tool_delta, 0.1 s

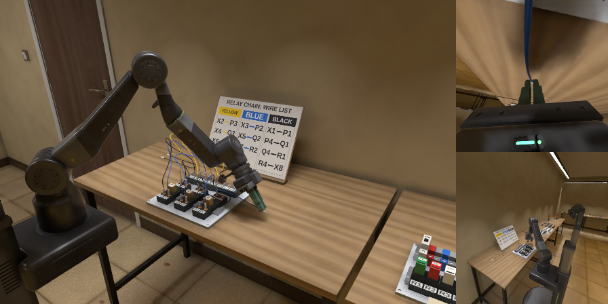R 81 631 997, 45 81 -38, 41 20 89, 5. Base. Camera 677, -2 39 92, 100 5 0

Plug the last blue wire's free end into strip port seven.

R495499489499501500495 B500500500
